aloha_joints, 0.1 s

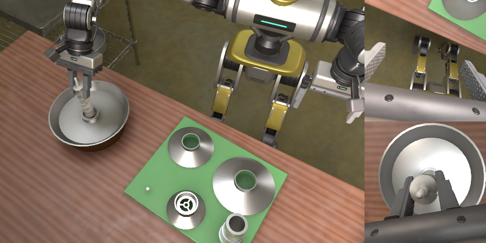R joints 135 78 -122 97 -88 77 18, 476 -447 1040, 42 -1 -91, -1 -100 1, 30. L joints 127 41 -94 101 -58 105 -118, 382 168 1139, 0 0 -100, 0 -100 0, 110. Torso joints 369. Base. Camera 893 12 1745, -51 -19 -84, -35 94 0
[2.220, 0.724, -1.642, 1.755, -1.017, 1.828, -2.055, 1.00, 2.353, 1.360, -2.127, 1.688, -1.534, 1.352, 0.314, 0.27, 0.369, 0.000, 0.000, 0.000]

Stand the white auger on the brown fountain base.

[2.220, 0.724, -1.642, 1.755, -1.017, 1.828, -2.055, 1.00, 2.350, 1.361, -2.128, 1.690, -1.537, 1.348, 0.315, 0.22, 0.369, 0.000, 0.000, 0.000]
